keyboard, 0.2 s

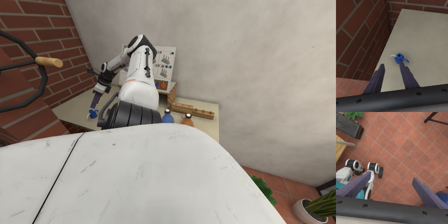R 257 233 -395, 0 100 0, 19 0 -98, 128. L -465 404 594, -59 80 -8, -13 1 99, 44. Base. Head 79 38. Camera 532, 0 62 78, 100 0 0

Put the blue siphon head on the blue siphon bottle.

L> a40 f12 w13 e1 j2
